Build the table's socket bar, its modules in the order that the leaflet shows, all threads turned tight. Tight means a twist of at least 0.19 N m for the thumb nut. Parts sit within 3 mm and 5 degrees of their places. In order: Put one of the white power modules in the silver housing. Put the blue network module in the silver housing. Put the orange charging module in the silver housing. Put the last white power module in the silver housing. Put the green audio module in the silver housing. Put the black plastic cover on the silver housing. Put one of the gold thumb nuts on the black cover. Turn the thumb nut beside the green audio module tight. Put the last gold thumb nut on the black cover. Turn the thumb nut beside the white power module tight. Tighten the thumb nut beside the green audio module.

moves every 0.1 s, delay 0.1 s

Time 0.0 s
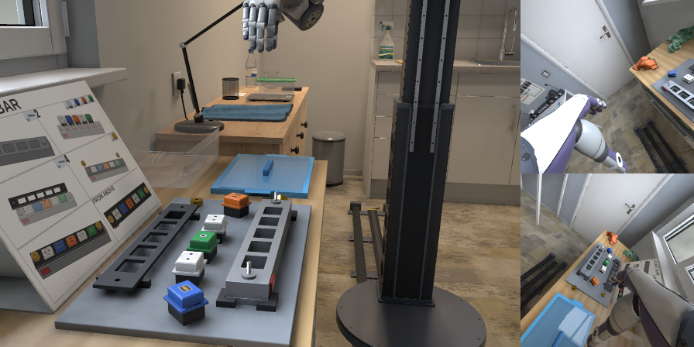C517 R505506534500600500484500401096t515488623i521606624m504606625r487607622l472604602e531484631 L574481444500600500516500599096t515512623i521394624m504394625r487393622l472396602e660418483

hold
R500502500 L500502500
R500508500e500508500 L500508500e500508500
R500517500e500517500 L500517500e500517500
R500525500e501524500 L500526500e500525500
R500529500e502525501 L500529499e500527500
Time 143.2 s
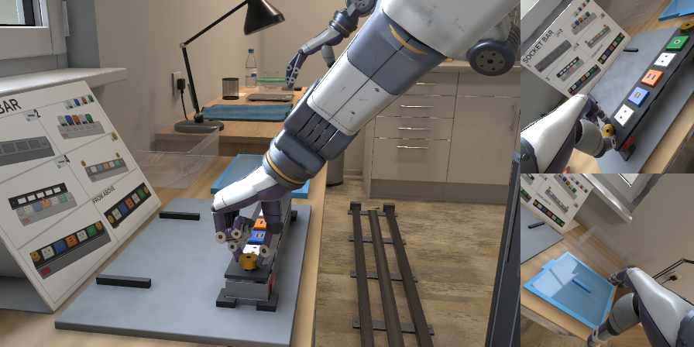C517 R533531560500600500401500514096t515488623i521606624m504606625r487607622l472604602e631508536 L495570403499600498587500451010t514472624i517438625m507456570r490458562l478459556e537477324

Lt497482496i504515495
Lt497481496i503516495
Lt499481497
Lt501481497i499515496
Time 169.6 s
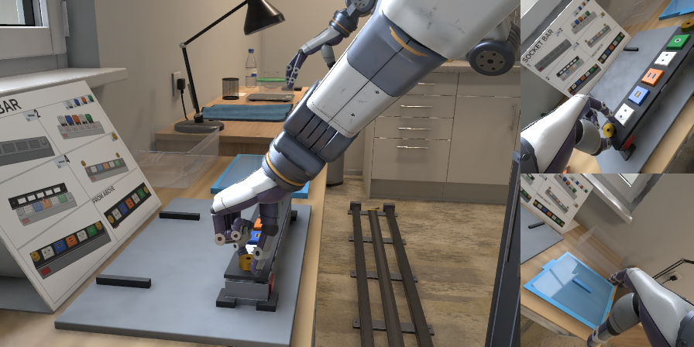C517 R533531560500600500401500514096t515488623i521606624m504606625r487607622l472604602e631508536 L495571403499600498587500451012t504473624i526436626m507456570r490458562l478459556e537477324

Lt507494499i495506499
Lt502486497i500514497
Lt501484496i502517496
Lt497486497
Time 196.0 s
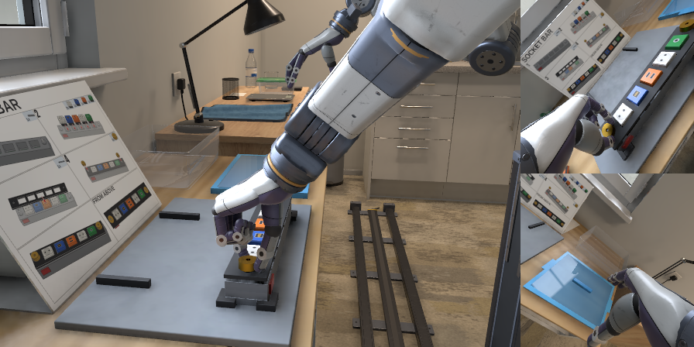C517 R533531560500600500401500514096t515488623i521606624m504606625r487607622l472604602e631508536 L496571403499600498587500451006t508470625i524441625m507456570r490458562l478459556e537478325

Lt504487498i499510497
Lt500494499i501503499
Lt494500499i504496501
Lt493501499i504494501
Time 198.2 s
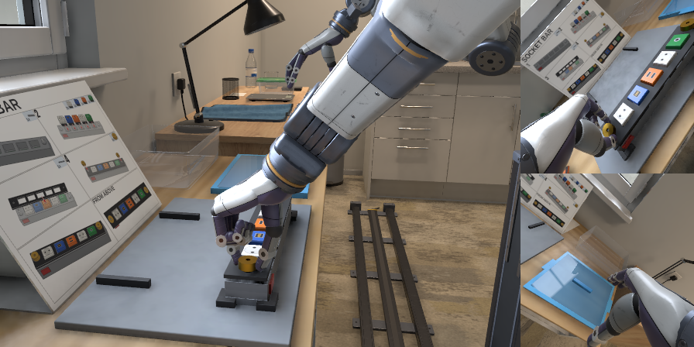C517 R533531560500600500401500514096t515488623i521606624m504606625r487607622l472604602e631508536 L495572403499600498587500451010t515471624i516435625m507456570r490460562l479461556e537478325

hold
Lm500500497r500499497l500500498
hold
Lm500500497r500499498l500499498
hold
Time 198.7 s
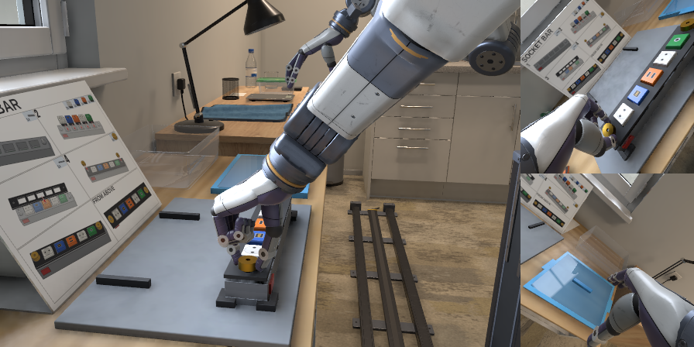C517 R533531560500600500401500514096t515488623i521606624m504606625r487607622l472604602e631508536 L495572403499600498587500451010t515471624i516435625m507456566r490460558l479460553e537478325

Lm500499498r500499499l500499499
hold
hold
Lr499499499l500499499
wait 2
Lt501493498i501506498m500500501r500501502l500501501
Lt500504500i500496500m500500502l500501502
Lt500505500i500495500m500500503r501501503l501501503
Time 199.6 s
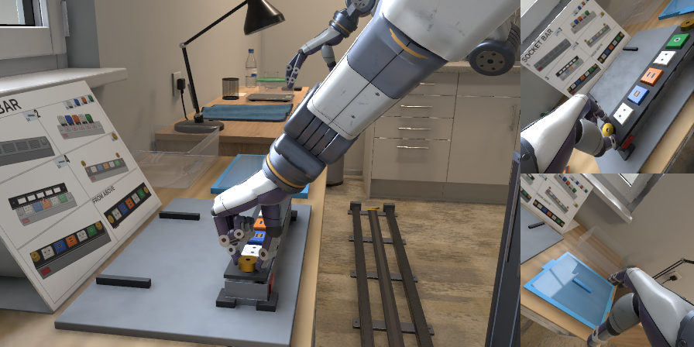C517 R533531560500600500401500514096t515488623i521606624m504606625r487607622l472604602e631508536 L495572403499600498587500451010t515471624i516435625m507455563r490458557l478459551e537478325

Li499496500m500500503
Lt501502500r500500502l501500502
Lt502500500m500500502r500500502
Lt502498500i500502500l500500501
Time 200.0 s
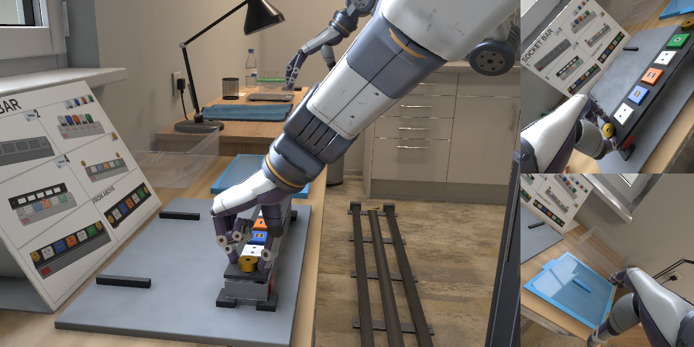C517 R533531560500600500401500514096t515488623i521606624m504606625r487607622l472604602e631508536 L495571403499600498587500451017t516476624i515430625m507456567r490459560l479459555e537478325

Lt501493499i501507499m500500502
Lt500487498i501513498r500500501l500500501
Lt500483496i502516496
Lt497485496i502515496r500500501
Li503515496
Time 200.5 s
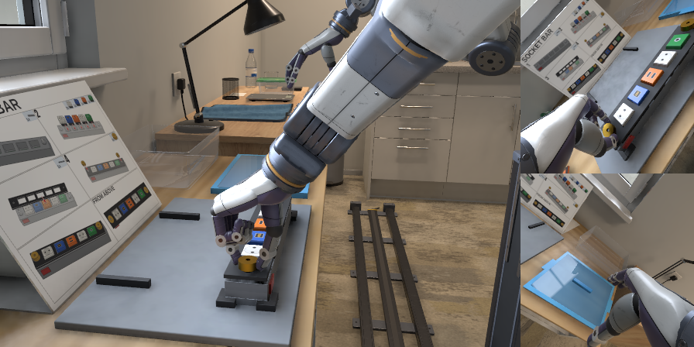C517 R533531560500600500401500514096t515488623i521606624m504606625r487607622l472604602e631508536 L495571403499600498587500451010t516470624i515436625m507456569r491459562l478460556e537478325

Lt496485496m500500501
Lt496484496i504515495r500500501
Lt496483496i504515495
Lt497482496i504515495
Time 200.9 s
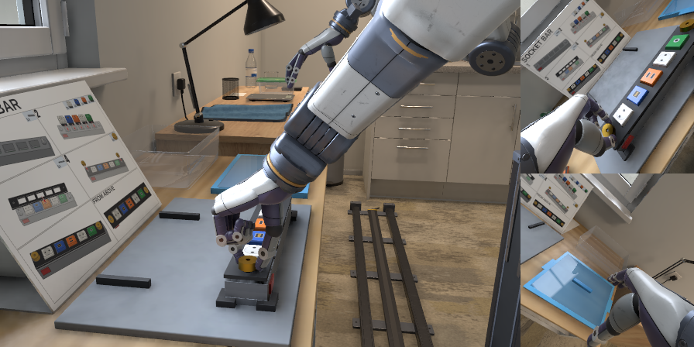C517 R533531560500600500401500514096t515488623i521606624m504606625r487607622l472604602e631508536 L496571403499600498587500451008t513470624i519437625m507456569r491459563l478459556e537478325

Lt498481497i503515496l500501501
Lt499481497i501515496
Lt501481496i499514496
Lt494496499i504499501
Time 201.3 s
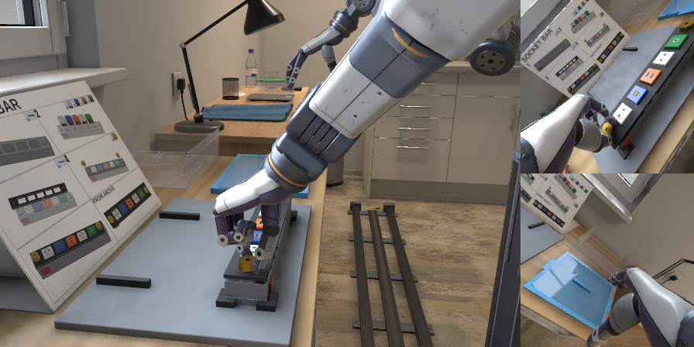C517 R533531560500600500401500514096t515488623i521606624m504606625r487607622l472604602e631508536 L496571403499600498587500451003t506468625i526443625m507456570r491459563l478460557e537478324

Lt493499499i505496501
Lt494500499i505494500
Lt500503499i500492500
Lt508506500i494489501
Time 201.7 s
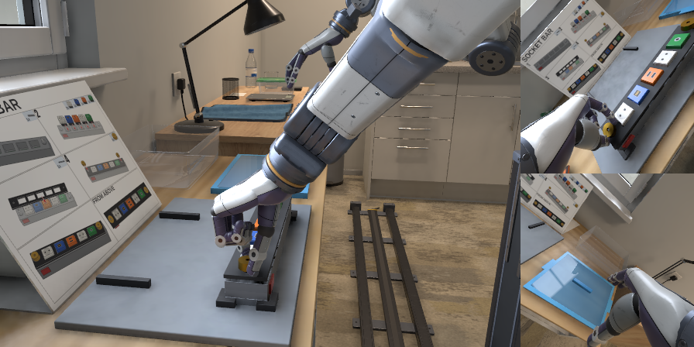C517 R533531560500600500401500514096t515488623i521606624m504606625r487607622l472604602e631508536 L495572403499600498587500451003t498468624i530443624m507456570r491459563l478460557e537478324

Lt515507500i488489501
Lt515506500i487493501
Lt510499499i492502499
Lt505490498i498510498
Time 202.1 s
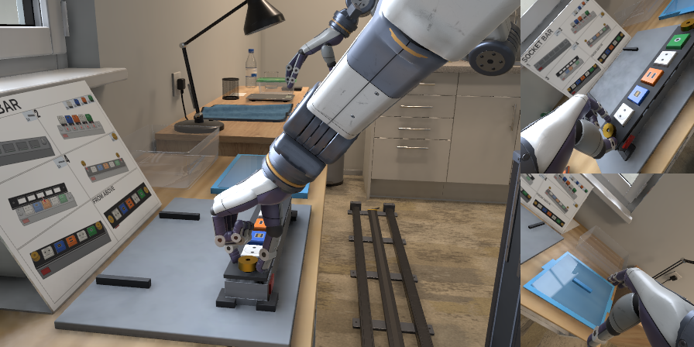C517 R533531560500600500401500514096t515488623i521606624m504606625r487607622l472604602e631508536 L495571403499600498587500451017t514475624i517431626m507456570r491459563l478460557e537478325

Lt501484497i501516497
Lt497484497i502515497
Li502515496
Lt497485496i503515496
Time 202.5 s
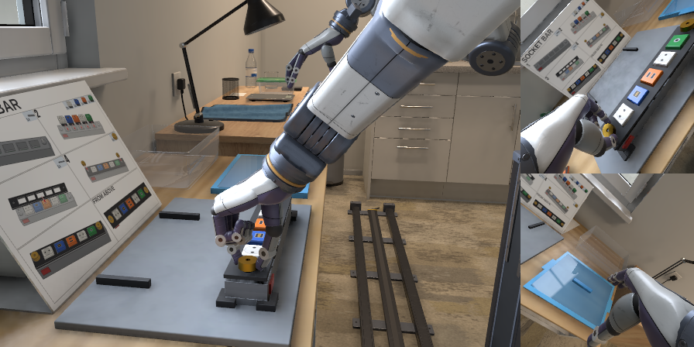C517 R533531560500600500401500514096t515488623i521606624m504606625r487607622l472604602e631508536 L495571403499600498587500451009t515470624i516436625m507456570r491459563l478460557e537478325

Lt497484495i504515495
Lt496483496i504515495
Lt497482496i504515495
Lt497481496i503515495
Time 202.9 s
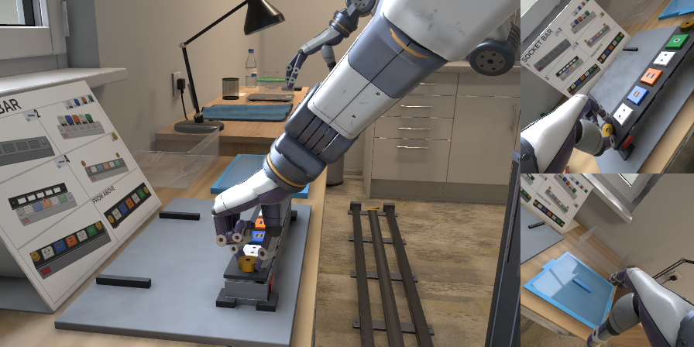C517 R533531560500600500401500514096t515488623i521606624m504606625r487607622l472604602e631508536 L496571403499600498587500451007t511470625i521439625m507456570r491459563l478460557e537478325

Lt498481496i502515495
Lt499481496
Lt493495499i504500501
Lt492498499i505497501
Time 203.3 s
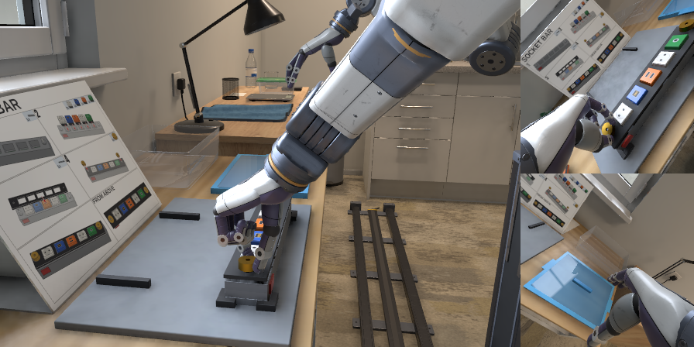C517 R533531560500600500401500514096t515488623i521606624m504606625r487607622l472604602e631508536 L496571403499600498587500451003t506468625i527444624m507456570r491459563l478460557e537478324

Lt491499499i505495501
L498501501500500500500t497501499i502494500
Lt505505500i496490501
L500500501t513507500i490489501
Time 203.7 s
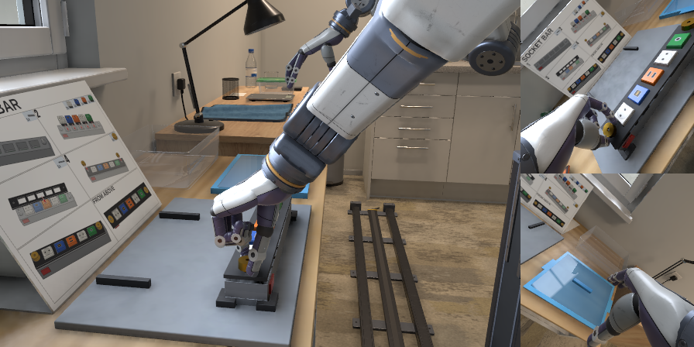C517 R533531560500600500401500514096t515488623i521606624m504606625r487607622l472604602e631508536 L495572403499600498587500451006t500469625i528440624m507456570r491459563l478460557e537478325

L500500501t516506500i486491501
Lt512501499i490498500
Lt506494498i496506499
Lt502486497i501514497
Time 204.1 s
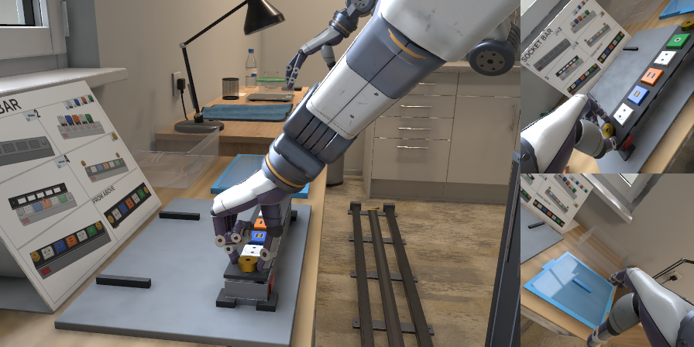C517 R533531560500600500401500514096t515488623i521606624m504606625r487607622l472604602e631508536 L495572403499600498587500451015t515474624i515432625m507456570r491459563l478460557e537478325

Lt501483496i502516496
Lt498485496i502514496
Lt497485496
Lt496484496i503514496
Lt496483496i504515496
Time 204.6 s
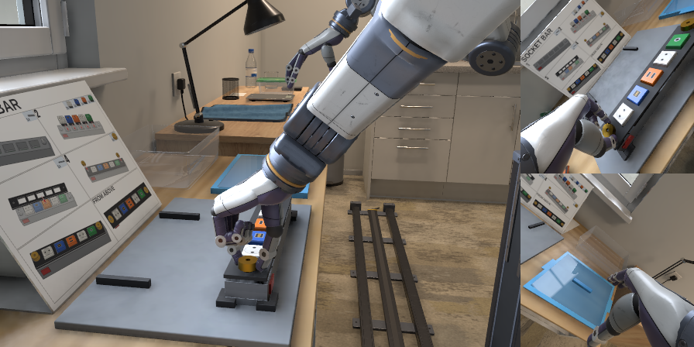C517 R533531560500600500401500514096t515488623i521606624m504606625r487607622l472604602e631508536 L495572403499600498587500451010t515471624i516436625m507456570r491459563l478460557e537478325

Lt497482496i505515496
Lt497481496i504516495
Lt497480496i502516495
Lt497479496i500515495
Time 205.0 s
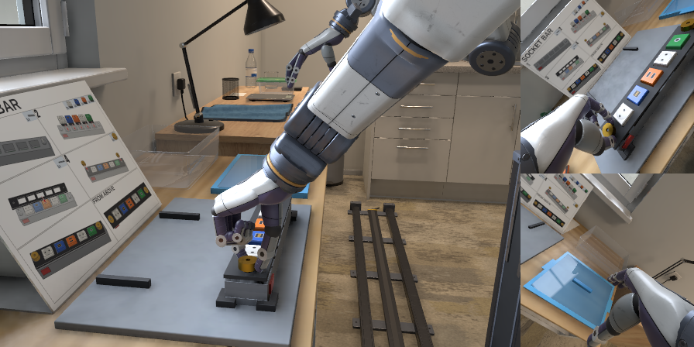C517 R533531560500600500401500514096t515488623i521606624m504606625r487607622l472604602e631508536 L496571403499600498587500452007t511471625i524440625m507456570r491459563l478460557e537478325

Lt499479496i499515495
Lt500487498i500505499
Lt494494498i503497501
Lt489499498i506492502
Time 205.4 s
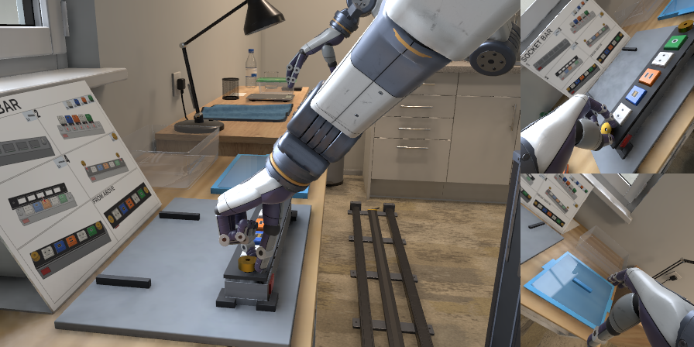C517 R533530560500600500401500514096t515488623i521606624m504606625r487607622l472604602e631508536 L496571403499600498587500451002t508469626i526447624m507456570r491459563l478460557e537478325

Lt490500498i505491501
Lt499503499i499490501
Lt509506500i492488501
Lt514506500i488490501
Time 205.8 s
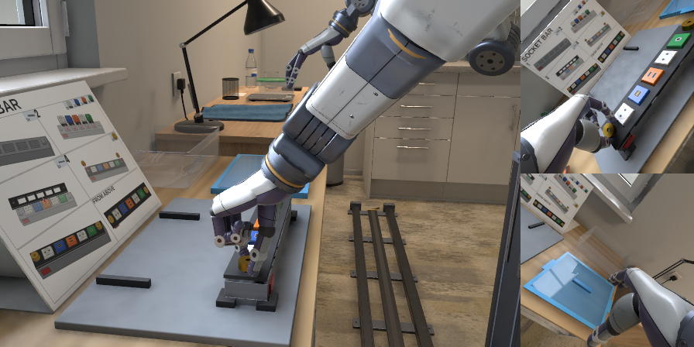C517 R533531560500600500401500514096t515488623i521606624m504606625r487607622l472604602e631508536 L495572403499600498587500451007t501470624i528439625m507456570r491459563l478460557e537478325

Lt499500500i500501500
Lt501500500i499501500m500500502r500500501
Lt506502499i496498500m499501505r500500502l500500502
Ll501501503
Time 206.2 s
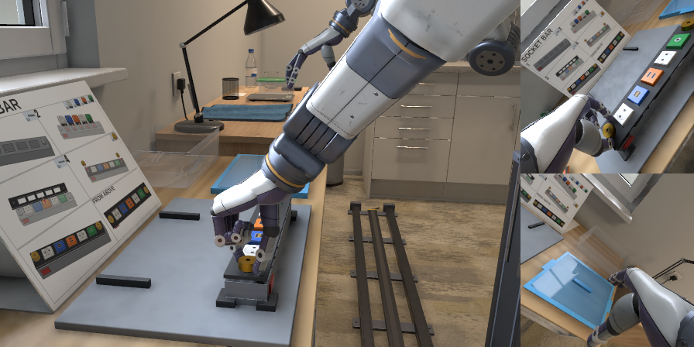C517 R533531560500600500401500514096t515488623i521606624m504606625r487607622l472604602e631508536 L495572403499600498587500451014t509474625i521433625m507456572r491459564l478461557e537478325

Lr499500502l500500502
L500498500500499500500t502502500i497498500l501500501
L500493500500496500500r500500501
L500489500500492500500e498497499
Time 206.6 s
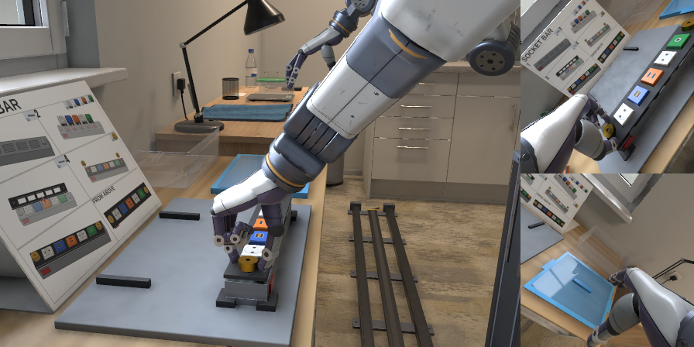C517 R533531560500600500401500514096t515488623i521606624m504606625r487607622l472604602e631508536 L495571403499600498588500452018t515476624i516430625m506457574r490460566l479461559e537478325

L501491500501487500500
L500494500501483500500
L500496500501480500500
L500496500500480500500
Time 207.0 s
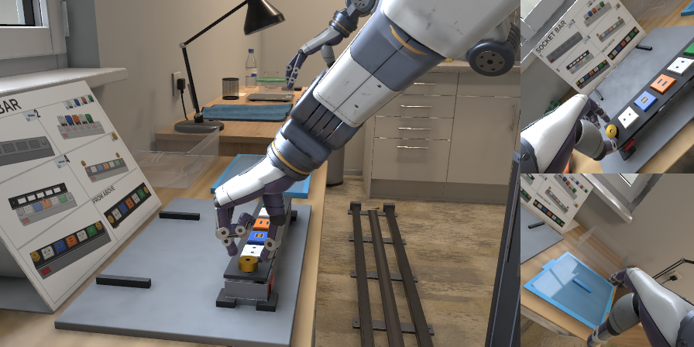C517 R533531560500600500401500514096t515488623i521606624m504606625r487607622l472604602e631508536 L495568403499600499595500468019t515477624i515430625m506457574r490459566l479461560e537478325

L500496500500480500500
L500497500500480500500
L500497500500480500500
L500497500500481500500
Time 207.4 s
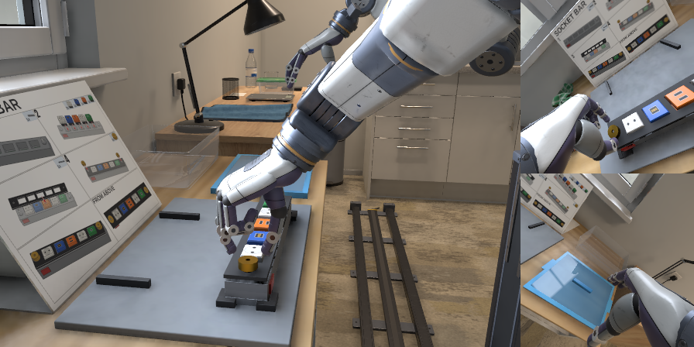C517 R533531560500600500401500514096t515488623i521606624m504606625r487607622l472604602e631508536 L495566403500600499600500498019t515477624i515430625m506457574r490459566l479461560e537484328

L500496500500481500500e496511510
L500496500500480500500
L500496500500480500500
L500497500500483500500
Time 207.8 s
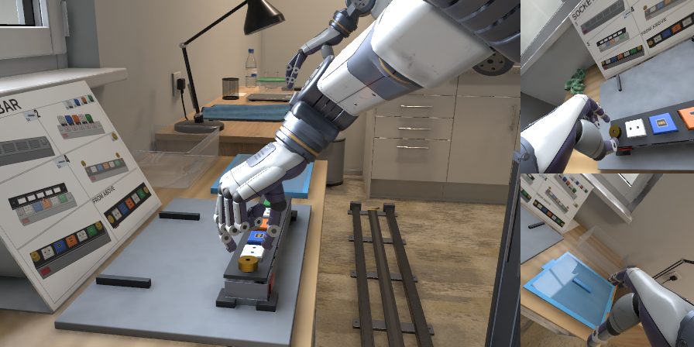C517 R533531560500600500401500514096t515488623i521606624m504606625r487607622l472604602e631508536 L495565403500600500598500520019t515477624i515430625m506457574r490459566l479461560e536487331

L500498500500490500500
L499499500500496500500
L500500500
hold
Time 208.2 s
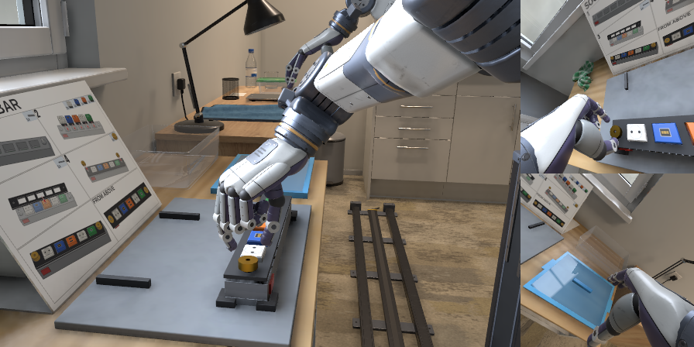C517 R533531560500600500401500514096t515488623i521606624m504606625r487607622l472604602e631508536 L495564403500600500595500532019t515477624i515430625m506457574r490459566l479461560e536491333

hold
Lt500503501i500496501m500500502
Lt500512502i501488502m500500515
Lt500524501i503475501m499483538
Lt500528499i506473499m498452546
Lt500523497i506481497m500448532
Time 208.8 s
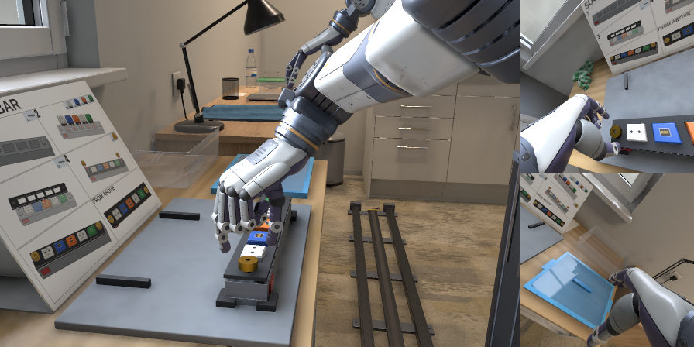C517 R533531560500600500401500514096t515488623i521606624m504606625r487607622l472604602e631508536 L495564403500600500595500532039t515489626i516415627m505455594r490459566l479461560e536491333

Li505489497m502458511
Lm502477501
hold
Lt501497501i501504501m500503499
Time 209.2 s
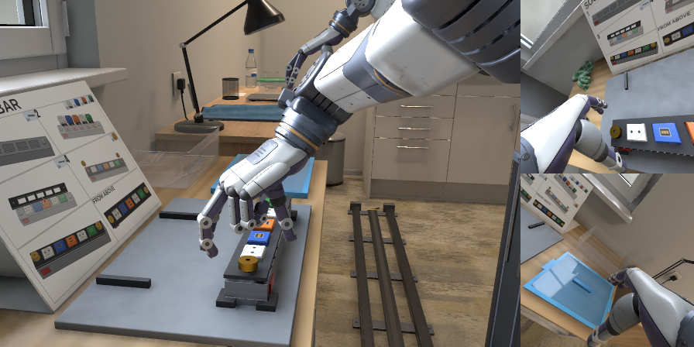C517 R533531560500600500401500514096t515488623i521606624m504606625r487607622l472604602e631508536 L495564403500600500595500532096t515512623i523395624m506398626r490459566l479461560e536491333

L499506500t500489501i500516501m500511499
L499514500t500489501i500516501m500511500
L500514500t500488500i500512500m500513500
L500508500t500489500i500512500m500512500
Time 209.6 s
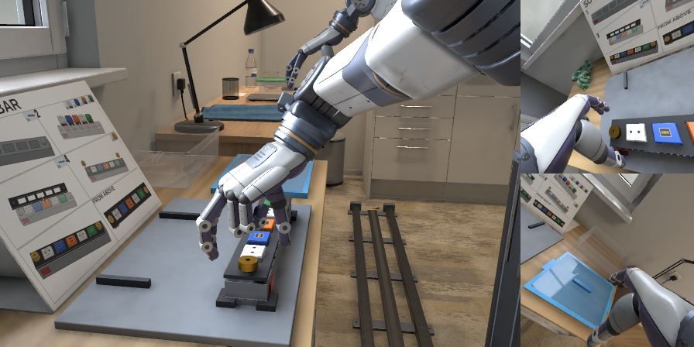C517 R533531560500600500401500514096t515488623i521606624m504606625r487607622l472604602e631508536 L495566403500600500595500532081t515502625i523408625m506404625r490459566l479461560e536491334

L500506500t500488500i500513500m500512500
L500510500t500487500i500512500m500512500
L501509500t500489500m500512500
Lt500490500i500505500m500505500
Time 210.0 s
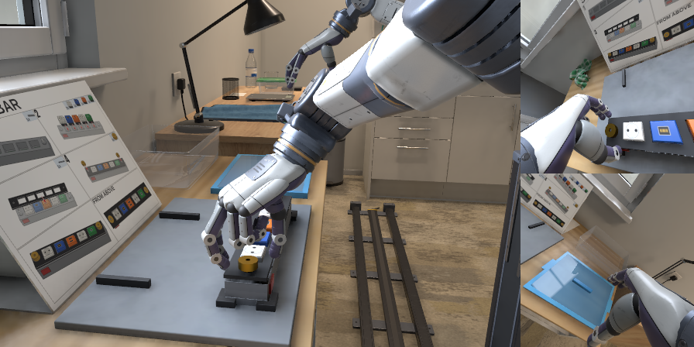C517 R533531560500600500401500514096t515488623i521606624m504606625r487607622l472604602e631508536 L495570403500600500595500532052t515488624i523423625m506420625r490459566l479461560e537493334

L500501500t500496500i500504500m500505500
Lt500497500
Lt500499500i500501500m500501500
Lt500498500i500502500m500502500
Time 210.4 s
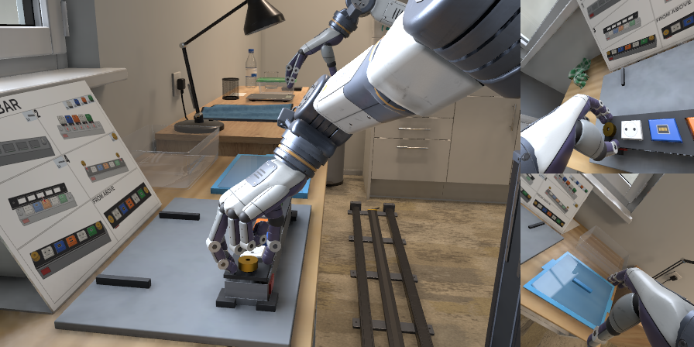C517 R533531560500600500401500514096t515488623i521606624m504606625r487607622l472604602e631508536 L495571403500600500595500532036t515480624i523429625m506428625r490459566l479461560e537493335

Lt500495500i500505500m500505500
Lt500495500
Lt500495500i500505500m500505500
Lt500495500i500505500m500505500
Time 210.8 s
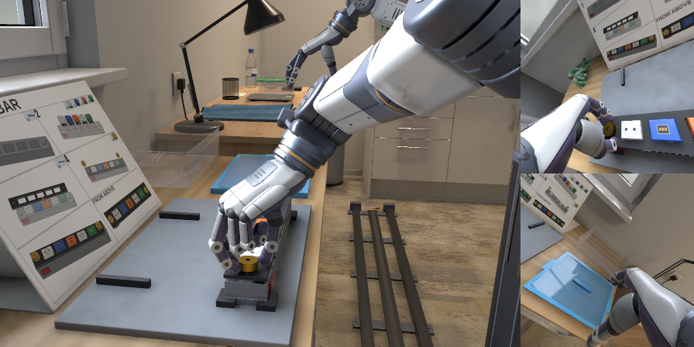C517 R533531560500600500401500514096t515488623i521606624m504606625r487607622l472604602e631508536 L495571403500600500595500532027t515475625i523434625m506433625r490459566l479461560e537493335

Lt500495500i500505500m500505500
Lt500495500i500505500m500500499
Lt500497499i500502499m500503499
Lt501484495i499507497m500509496r500500498l500500498
Lt502476491i498512496m499514495r500500497
L500500500500503500500i498512496l501500497
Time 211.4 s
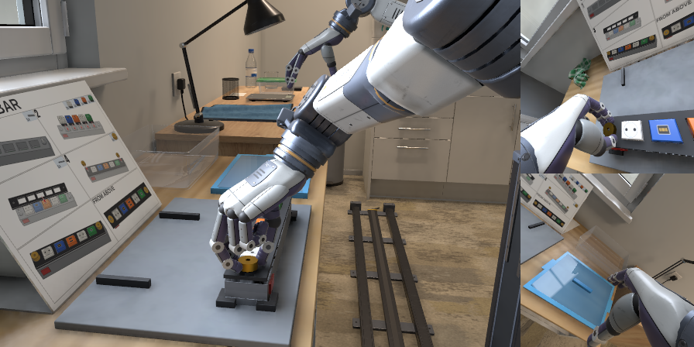C517 R533531560500600500401500514096t515488623i521606624m504606625r487607622l472604602e631508536 L495571403500600500595500532018t515470624i524438625m506435625r490459566l479461559e537493335

L500499500500510500500t502477492i498512496r500500497
L500499500500517500500m500513495r500500497l501500497e498486489
L501499500500520500500
L501500500501521500500t500475491i498513496r500500497l500500498
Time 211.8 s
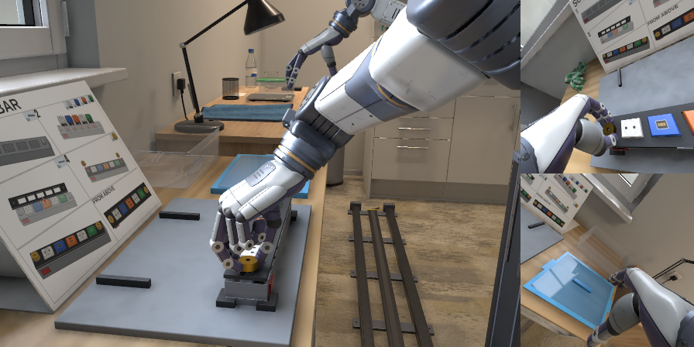C517 R533531560500600500401500514096t515488623i521606624m504606625r487607622l472604602e631508536 L495571403500600500598500522017t517469624i524438625m505437625r490460562l480461556e537491333

L501500501501522500500t499472488i498515494m500513494l500500498
L500499501500522500500t498469486i497517493m500515493r499500497l500500498
L500499501500522500500t498468486i497518493l500499498
L500499501500519500500r500499498
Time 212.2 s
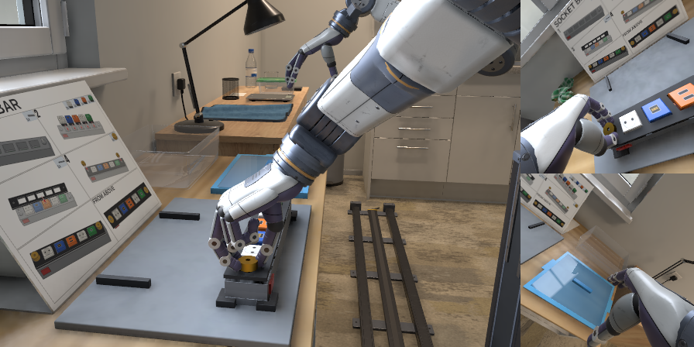C517 R533531560500600500401500514096t515488623i521606624m504606625r487607622l472604602e631508536 L495571403500600500600500494016t519469624i523438625m506437625r490460559l479461553e537485328

L500499501501515500500l500499499
L500499501501510500500
L500499501500508500500t496468485r499499499l500499499
L500500501500508500500
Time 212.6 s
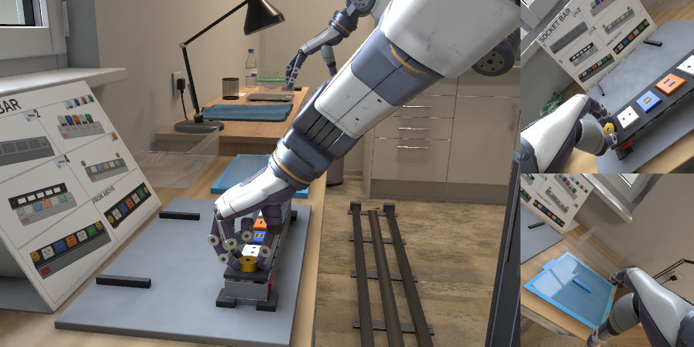C517 R533531560500600500401500514096t515488623i521606624m504606625r487607622l472604602e631508536 L495571402500600500597500474016t520469624i523438625m506438625r491459557l479459552e537481326

L500499501500508500500
L500499501500508500500t494468485r500498499
L500499501500507500500
L500499501500507500500
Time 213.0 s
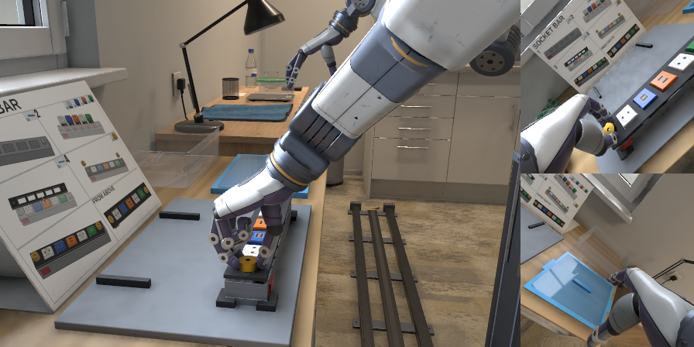C517 R533531560500600500401500514096t515488623i521606624m504606625r487607622l472604602e631508536 L495571402500600500594500465016t520469624i523438625m506438625r490458556l478459551e537479325

L500499501500508500500t493468485e495493499
L500500500500499500500
L500500500500496500500t492468485
hold
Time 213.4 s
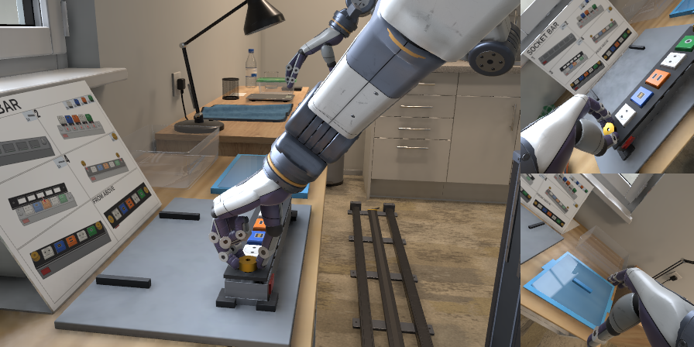C517 R533531560500600500401500514096t515488623i521606624m504606625r487607622l472604602e631508536 L495571402500600500592500461016t520469624i523438625m506438625r490457556l478459551e537478325

Lt491468485
hold
Lt496479492i499512496m500510496
Lt498495498i500503499m500502499
Lt500501500i500498500m500499500
Lt500503500i500496500m500496500
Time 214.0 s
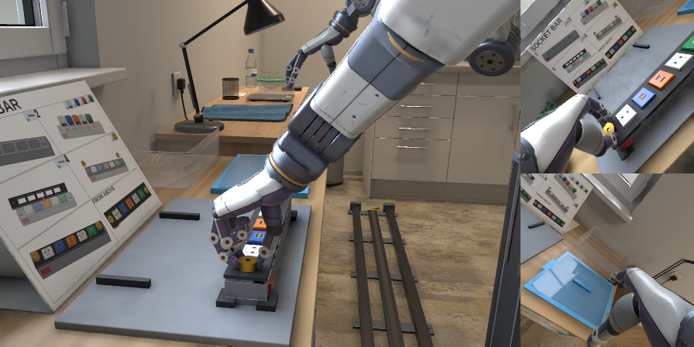C517 R533531560500600500401500514096t515488623i521606624m504606625r487607622l472604602e631508536 L495571402500600500593500463018t520470624i523437625m506437625r490457556l478459551e536479325

Lt499506500i500494500m500493500r500501501l500500501
Lt496507500i500493500m500492500r500502504l500501503
L500500500i500496500m501495500l501503504
Lt497502500r500501506l501502505
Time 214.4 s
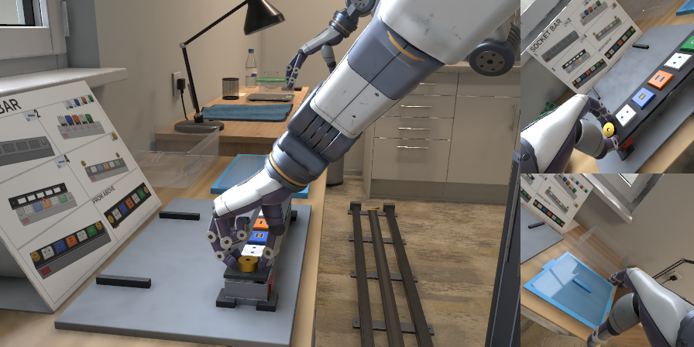C517 R533531560500600500401500514096t515488623i521606624m504606625r487607622l472604602e631508536 L495571403500600500593500462030t518476624i523431625m506431625r490458557l478459552e536478325

L500498500
L500491500r500500502l500501503
L501483502500499500500i501500500r500500502l500500502
L502476510500497500500r500500502
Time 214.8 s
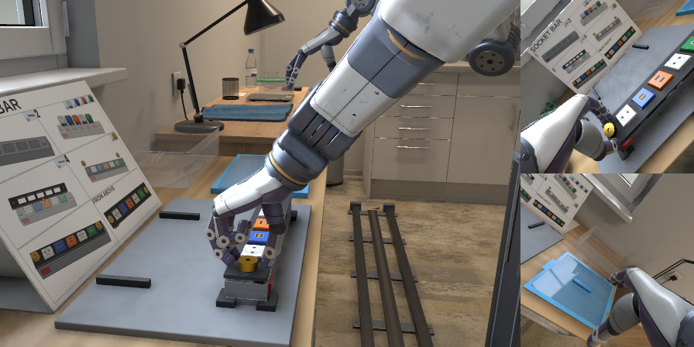C517 R533531560500600500401500514096t515488623i521606624m504606625r487607622l472604602e631508536 L495570403500600500593500462034t516478624i523429625m507429625r490459563l479461557e537478325

L503476521500495500500r500500502l501499501
L506484537500493500500r500500502l500500501
L508493549500491500500l500500501
L510499555500490500500r500501501
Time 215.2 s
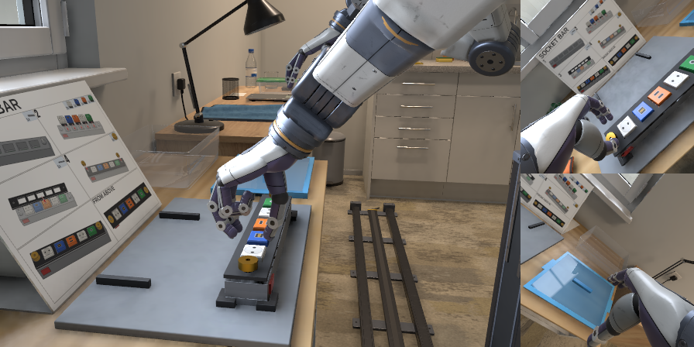C517 R533531560500600500401500514096t515488623i521606624m504606625r487607622l472604602e631508536 L497562412500600500595500469034t516478624i524430625m507429625r490459565l479461559e533484330

L510500556500490500500
L510500556500490500500
L510500557500489500500e487542558
L510500556499489500500e489538561
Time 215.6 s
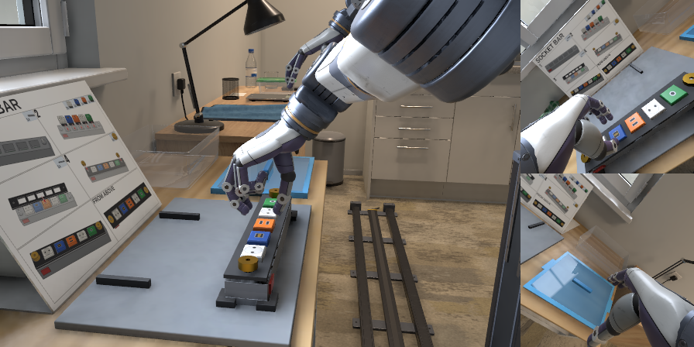C517 R533531560500600500401500514096t515488623i521606624m504606625r487607622l472604602e631508536 L500562433500600500598500482034t516478624i524430625m507429625r490460566l478461559e528501349

L510500556499489500500e493534564
L510500556500489500500e498530564
L510500554500490500500e501524562
L509500551500491500500e502519559
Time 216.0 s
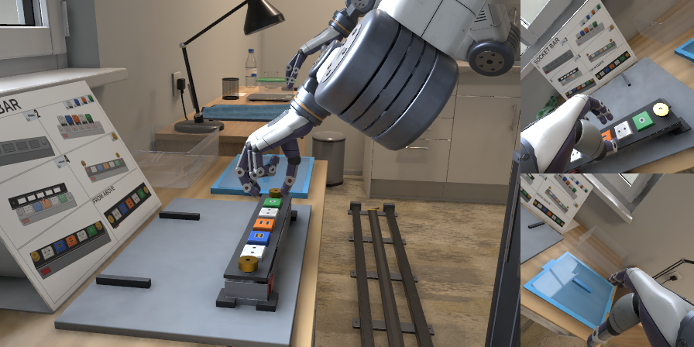C517 R533531560500600500401500514096t515488623i521606624m504606625r487607622l472604602e631508536 L504562452500600500600500495034t516478624i524430625m507429625r490460566l478461559e526510367

L508500545500493500500
L506501537500494500500
L505503530500495500500
L504506521500496500500
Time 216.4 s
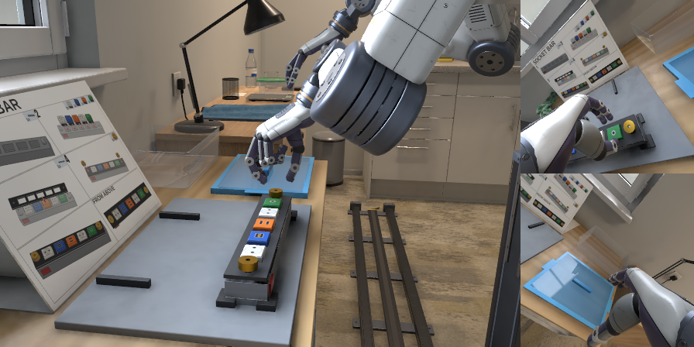C517 R533531560500600500401500514096t515488623i521606624m504606625r487607622l472604602e631508536 L507562469500600500600500505034t516478624i524430625m507429625r490460566l478461559e528516387

L502507512
L501505505
hold
L500501500
